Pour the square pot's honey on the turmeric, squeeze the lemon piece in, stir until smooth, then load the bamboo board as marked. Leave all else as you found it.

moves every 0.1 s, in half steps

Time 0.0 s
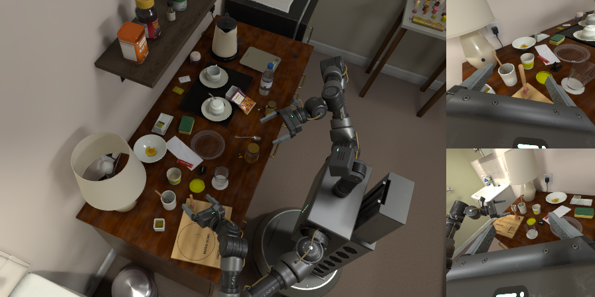C559 R564778441411532466467508594110e644765522 L492821383441533573580535549110e523815274

hold
R500496500 L500496500
R500488500e500488500 L500486500e500488500
R500474500e500472500 L500472500e500472500
R500458500e500458500 L500458500e500458500
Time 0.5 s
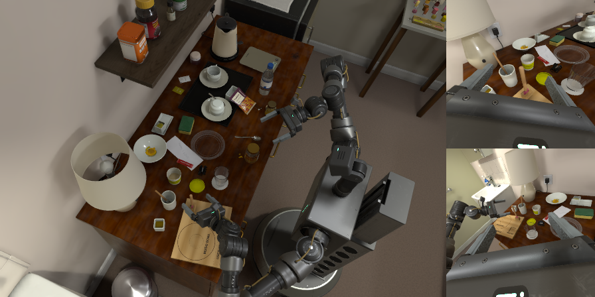C559 R564776441412532466467508594110e644763522 L492819383441533573580535549110e523813275

R503448500e502452499 L502448499e498450501
R501444502e502450499 L500444500e498448504
R500444500e502448499 L500444500e498448501
R500448500e500450500 L501450502e498450501
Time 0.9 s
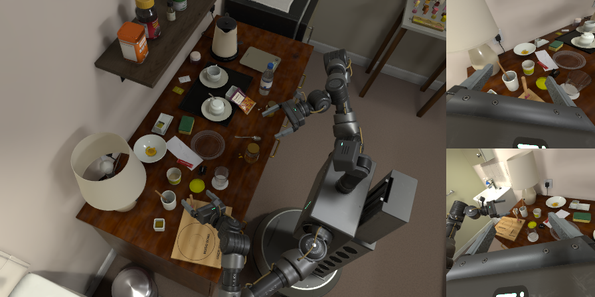C559 R564765442411532467467508594110e645754522 L492808383440533573580535549110e522803275

R500448500e500450500 L500450500e500450500
R500450500e500452500 L500450500e500450500
R500454500e500454500 L500452500e500452500
R500456500e500456500 L501456502e500454500
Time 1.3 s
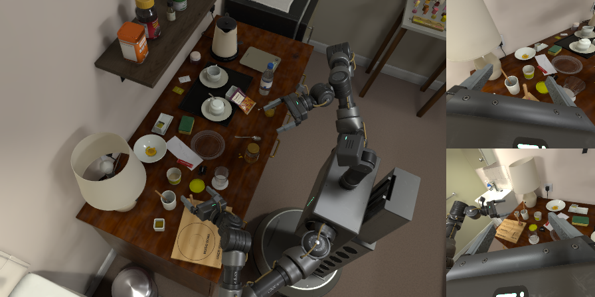C559 R564756442412532466467508594110e645744521 L492799383441533573580535549110e522794275

R500456500e500456500 L500456500e500456500
R500454500e500454500 L500454500e500456500
R500454500e500454500 L502454499e500454500
R500454500e500454500 L502454499e500454500
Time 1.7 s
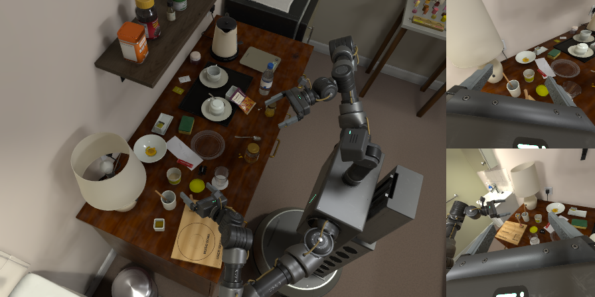C559 R564747442412532466467508594110e645736521 L492790383441533573580535549110e522785275

R500458500e498456501 L500456500e500456500
R500458500e498456501 L500458500e502458499
R500464500e498458501 L500464500e502460496
R500474500e498466501 L500476500e502470496
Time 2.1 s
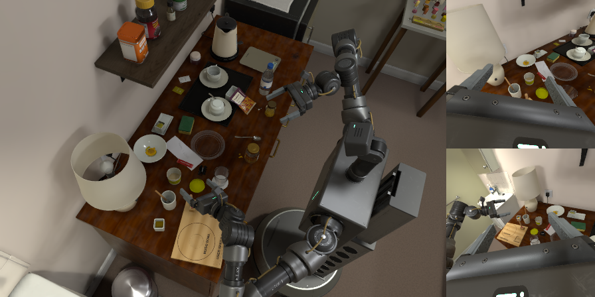C559 R564739442411532466467508594110e645727522 L492783383441533573580535549110e523777275

hold
hold
hold
hold
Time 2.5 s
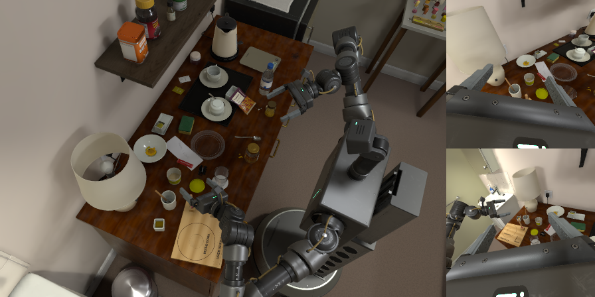C559 R564738442412532467467508594110e644725522 L492782383441534573580535549110e523776274

hold
hold
B500500497
B500500490
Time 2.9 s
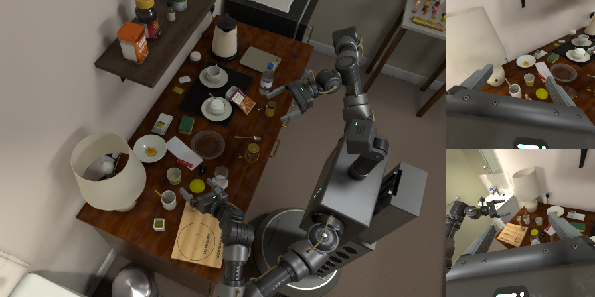C559 R564738442411532467468508594110e645725522 L492781384441533573580535549110e523775275

B500500480
R504500502 L502498503 B500500470
B500500462
B500500453
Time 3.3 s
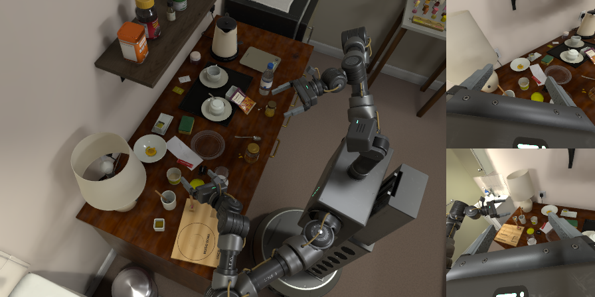C559 R570738448409532474475508596110e656725522 L493781396447533578584535542110e515775285

L500500503 B500500446
B500500439
R501500502 B500500433
B500500427
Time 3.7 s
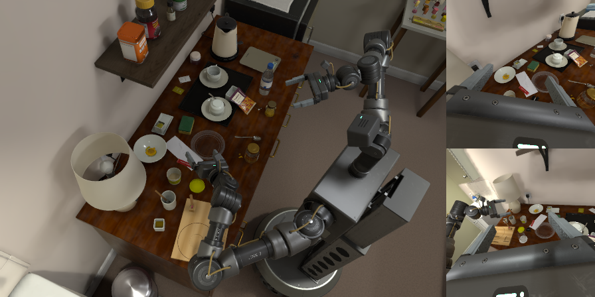C559 R583738460406532490492508599110e681725518 L498781422461533586590535527110e501775309

B500500422
L503498500 B500500419
B500500416
B500500416
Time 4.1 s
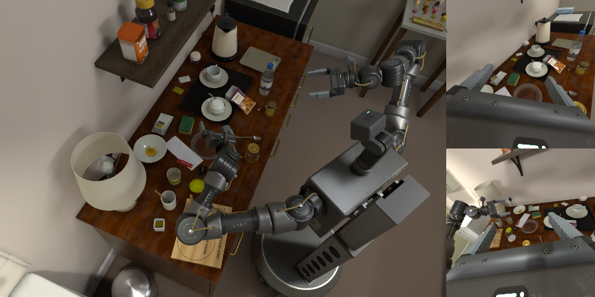C559 R604738473406532512515508598110e712726506 L513781456482533592594535506110e489775345

L500500500 B500500415
B500500415
B500500417
B500500420
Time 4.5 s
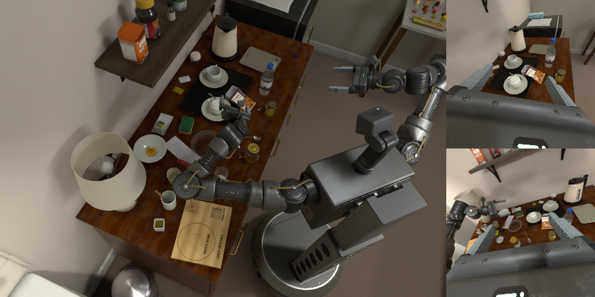C559 R629738481412532534539508592110e742726486 L536781486505533594592535483110e486775385

B500500424
B500500429
B500500435
B500500441
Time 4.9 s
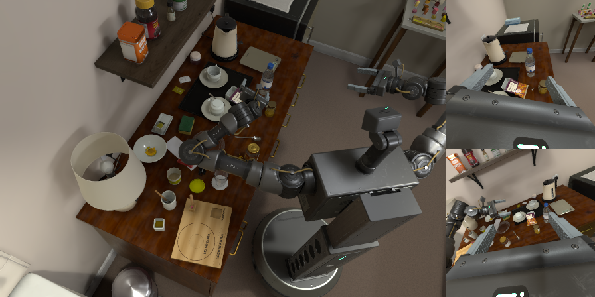C559 R650738482421532552557508582110e762726464 L561781507524533591587535464110e491775418

B500500449
B500500457
L496500498 B500500465
B500500475
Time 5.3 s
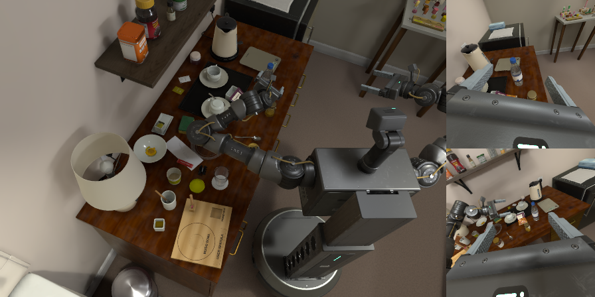C559 R664738481428532562567508574110e773726448 L579781517536533587581535453110e497775438

B500500484
R496498501 L498498497
B506500506
B517500520
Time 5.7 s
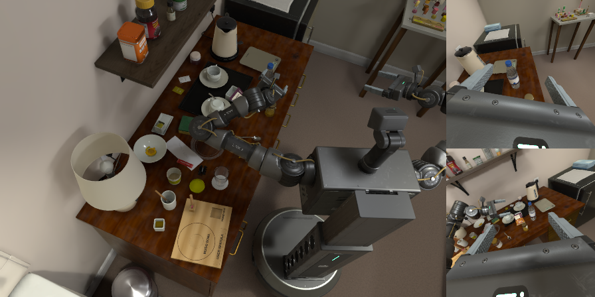C559 R666738480430532564569508572110e774725446 L582781518538533586580535451110e499775442

R498502504 B529501534
L496508511 B540502546
B550503557
L495504504 B558503564
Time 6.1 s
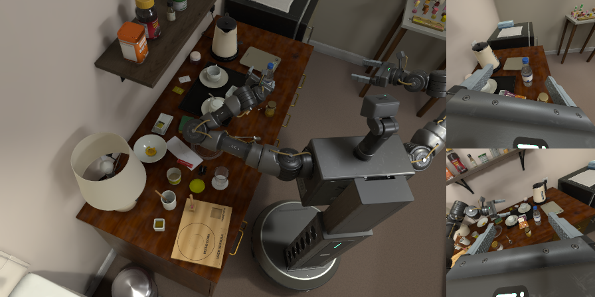C559 R653738498422532554559508580110e764725477 L564781525527533590586535462110e491776438

R496500501 L497500500 B563504570
L497500500 B567504575
B568505577
R496500501 B567505574
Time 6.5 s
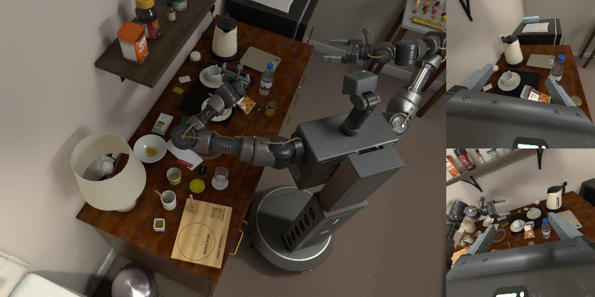C559 R624738524413532536541508591110e737725527 L532781531507534594592535481110e479775430

B563504571
B558504563
B549503555
B541502545
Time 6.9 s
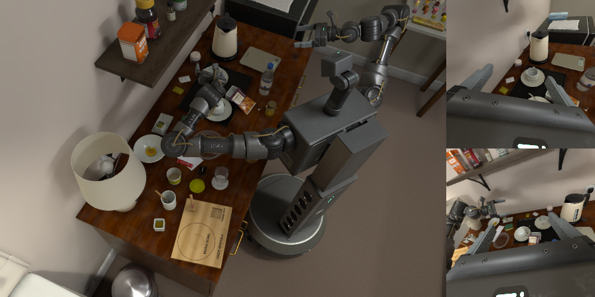C559 R594738542407532519523509597110e705725566 L502782531489534594594535499110e471776421

L503498498 B529501531
R505498496 B517501519
L508496497 B506501509
R509496495 L508494497 B500501510
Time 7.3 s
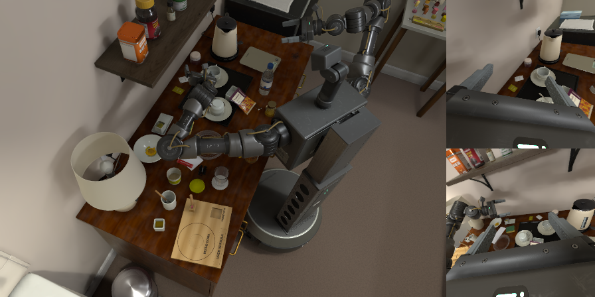C559 R583738547406533513516509598110e693725578 L492782530483534593594535505110e468776419

B499501520
B500501534
R493502500 L494502499 B500501544
B500501553
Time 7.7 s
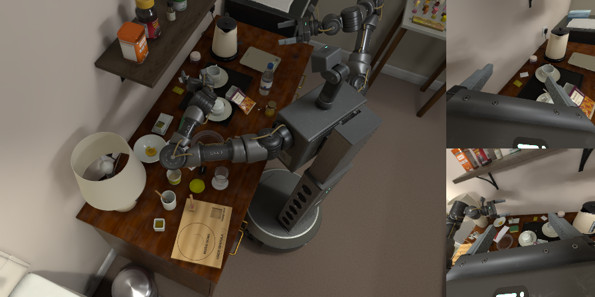C559 R577738543406532505508508599110e683725583 L487781519475534591593535512110e471775406

L499498496 B500501563
R502498496 B500501570
B499501575
L499502498 B500501579
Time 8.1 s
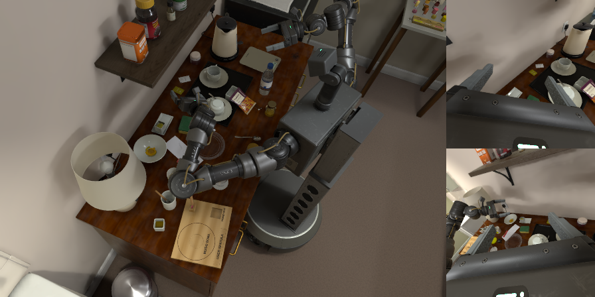C559 R560738531406532487489508599110e655725591 L476781490458533584589535530110e483775377

B500501582
B500501582
B499501580
B499501577
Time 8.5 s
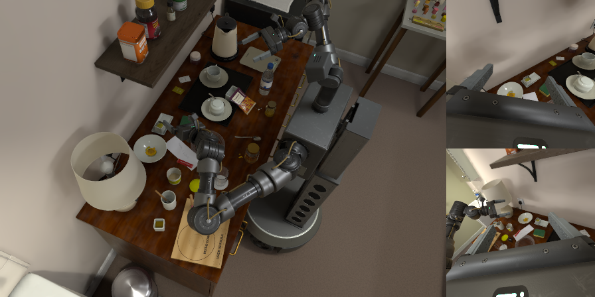C559 R542738513412532465466508594110e621725594 L471781453439533572579535550110e504776345

B499501573
B499501566
B500501558
B500501549
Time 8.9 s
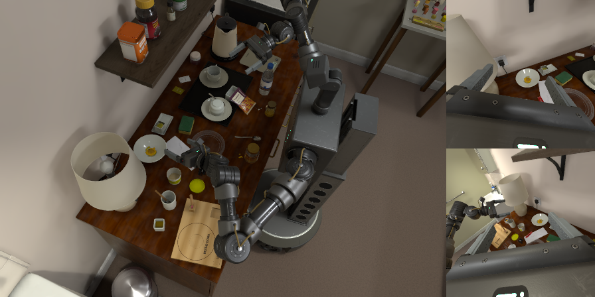C559 R532738495421532448448508585110e593725590 L474781422426533559568535565110e527776323

L500500503 B499501538
R501500504 B499501527
L501498504 B499501516
L501498504
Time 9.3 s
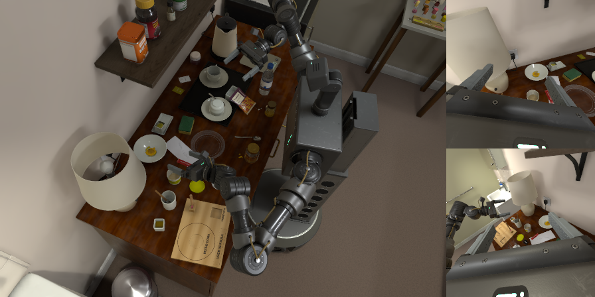C559 R528738487425532442441508580110e581725587 L477781410422533552562535570110e539776315

hold
L500500503
R501500502
hold
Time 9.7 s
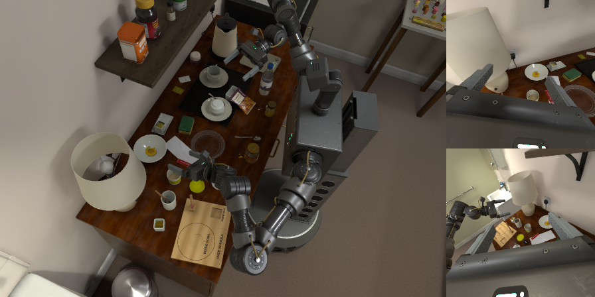C559 R528738487425532442441508580110e581725587 L477781410422533552562535570110e538775315

hold
hold
R492510503500498500460 L496510495500504497460 B500500500
R482522506 L490520487498510494500
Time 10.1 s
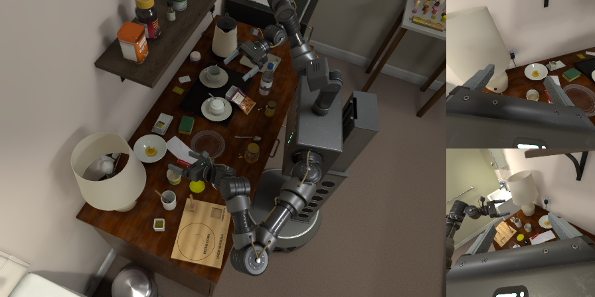C559 R528739487426532441441508580102e581726588 L476782410423534553563534570097e539776315

R463546511502494499500 L478538474499520488500
R447564513503492500500 L470552465496528485500
R433582518503490500500 L463564455498532484500
R427588523503488500500 L463570452497534482500
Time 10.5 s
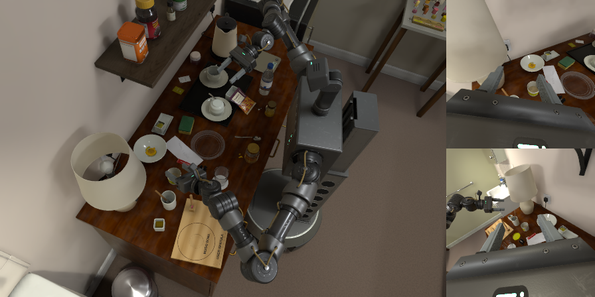C559 R518751490429533438436507577070e575739592 L471792403437542565577529556070e547780309

R424594526503488500500 L463574448498534481500
R424592526503488500500e484606525 L465574448498534481500
R424594523503488500500e489598519 L467576447497532482500
R426594522503488500500e491588512 L471576449498530484500
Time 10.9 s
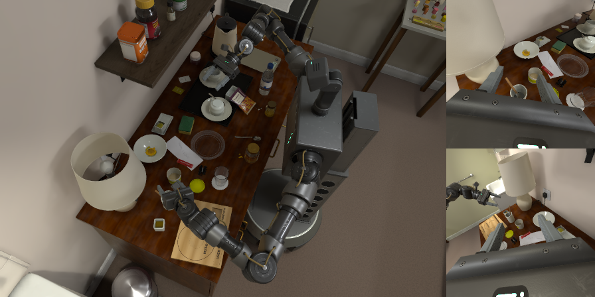C559 R503769495434535433430506571070e571759596 L464807393458550576591520537070e547783309

R426594522503488500500 L475568454497526487500
R425592525504488502500 L478560461497522487500
R425594525504488502500 L479554463497518490500
R425594525503488500500 L480552465497518490500
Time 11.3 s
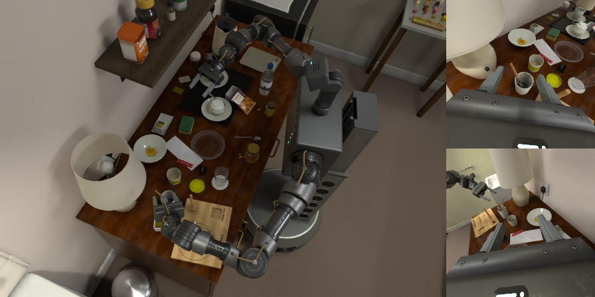C559 R489787499440536429425504566070e569774596 L460818385473553580596513524070e541785314

R424594523503488500500 L482554463498516491500
R426592522503488500500 L482554463498516491500
R426592522503488500500 L483554465498514491500
R425592525503488500500 L483554465498514491500e442478552
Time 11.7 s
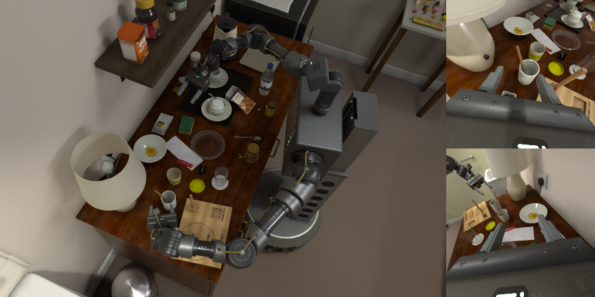C559 R475805503446538425419503559070e564784593 L456828378485555582599507513070e532784321

R425592525503488500500 L483556465497514492500e438468560
R425594525503488500500 L484556462497514492500e437464569
R424594523504488502500 L484554462497512492500e439476572
R424594523504490502500 L485552461497510492500e451496568
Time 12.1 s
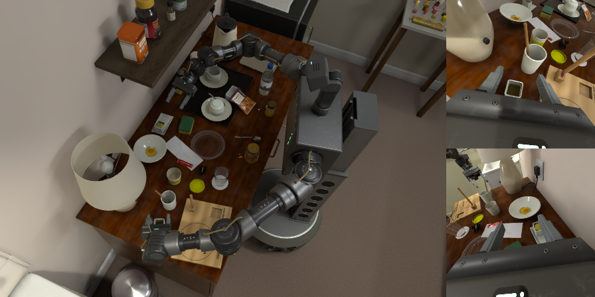C559 R460823508453539421415501552070e556790584 L453839372495556582600502504070e521779333

R429586522503490500500 L488544469498508494500
R437578520503492500500 L495534476498508497500
R452558517503494500500 L499520486
R469538512503496500500
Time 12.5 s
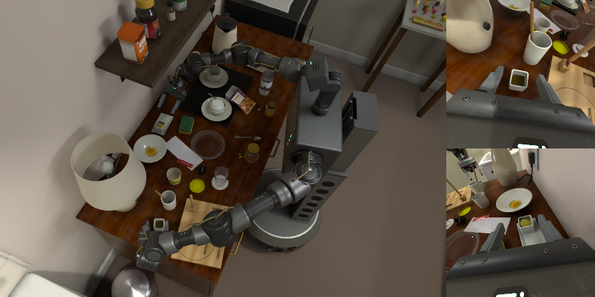C559 R449836511457540419412500547070e545793571 L452844367500557582600500500070e515781342

R485516507
hold
L501500502
hold
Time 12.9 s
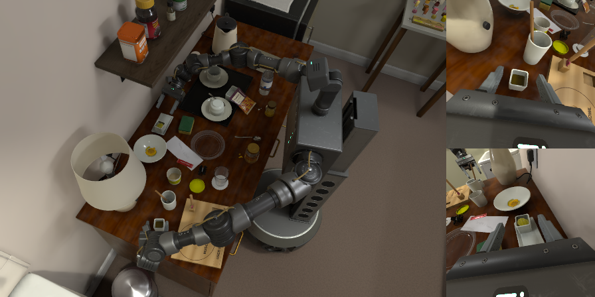C559 R448838511458540419411500546070e543793568 L452844367500557582600500500070e515782342

hold
L501510504
L500522507e505512494
L501534512e507518492
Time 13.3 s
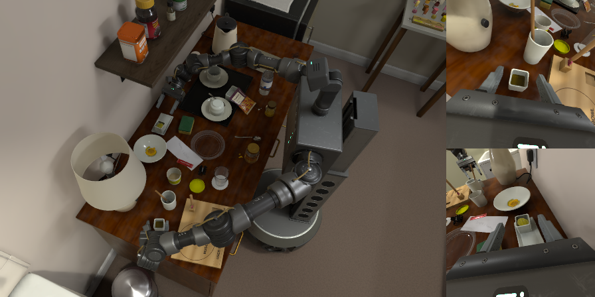C559 R448838512457541419411500546070e543793568 L452847368500558582600500500070e515783342

L501540512e508522491
R500500500 L504542515e508524494
L503542513e504526499
L503536513
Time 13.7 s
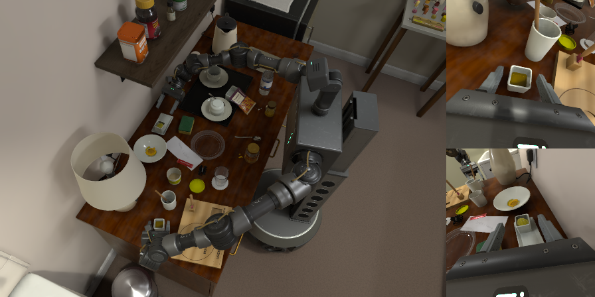C559 R448838512457541419411500547070e543793568 L452855371500557582600500500070e516787341

L500530510
L500518507
hold
hold
L502500499500500500463
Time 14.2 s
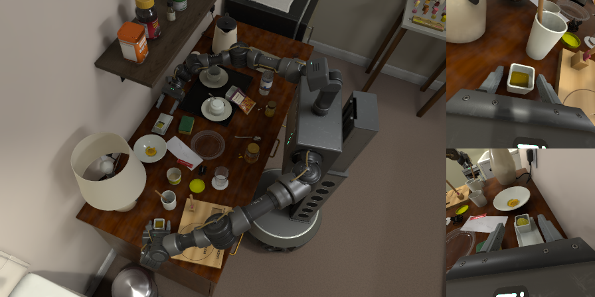C559 R448838512457541419411500546070e543793568 L452858372500557582600500500070e516790342

hold
hold
hold
hold
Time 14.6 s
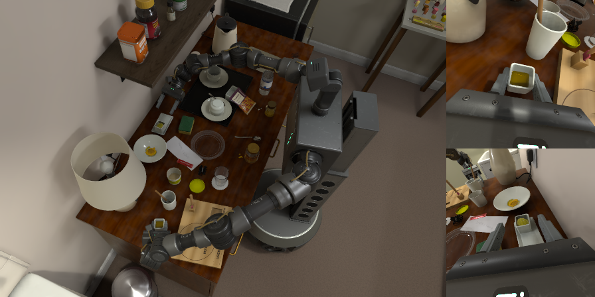C559 R448838512457541419411500546070e543793568 L452858372500557582600500500044e516790342

hold
L500498500
L500486500
L500472500
L503448500
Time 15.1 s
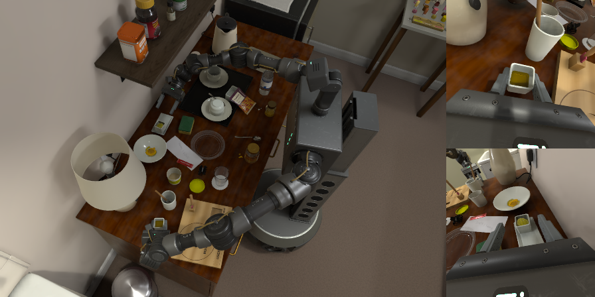C559 R448838512458541419411500546070e543793568 L452855372500557582600500500044e517788341

L510432503498498501500
L523420507497496502500
L537416512495494504500
L553414517494494505500
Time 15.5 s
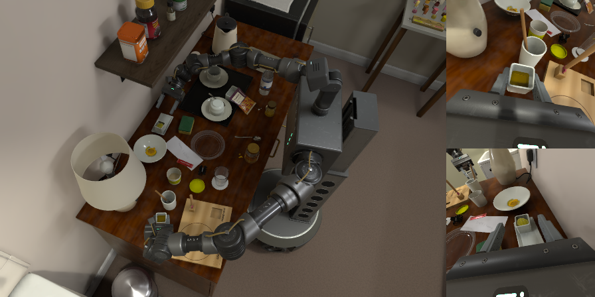C559 R448838512458540419411500546070e543793568 L457841374496560580600502503044e524778330

L563416522491492505500
L563420532488490507500
L557424544488490507500
L541434567487488510500
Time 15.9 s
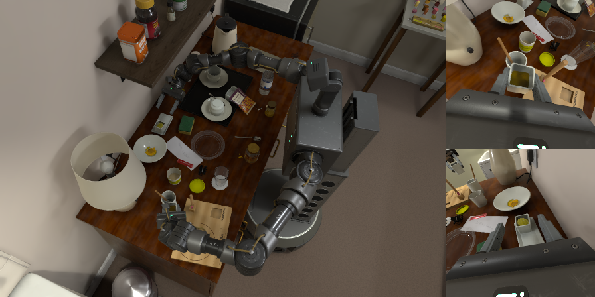C559 R448838511458540419411500546070e543793568 L468826380488565575599507510044e539772315

L527448585486488508500
L510464601486488508500
L496474606488490507500
L485486608489490509500
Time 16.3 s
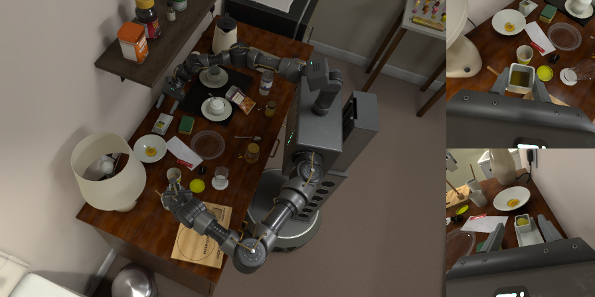C559 R448838512457541419411500546070e543793568 L470819399479571567598513516044e538770316

L479492607490490507500
L475500605490490507500
L469504604490490507500
L461512600489488509500e432482582
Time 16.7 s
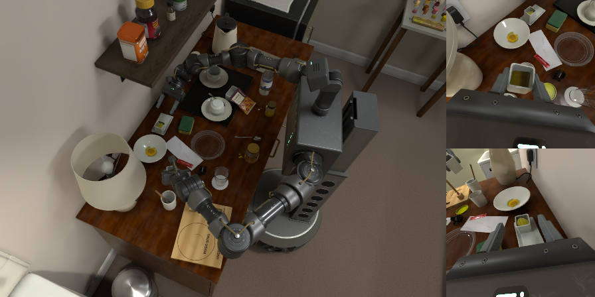C559 R448838512457541419411500546070e543793568 L464820419471574561596519522044e526768327

L454516598488488507500e431486594
L449522595488488507500e434492598
L442526592488488507500e438500606
L435534586487488510500e444500611
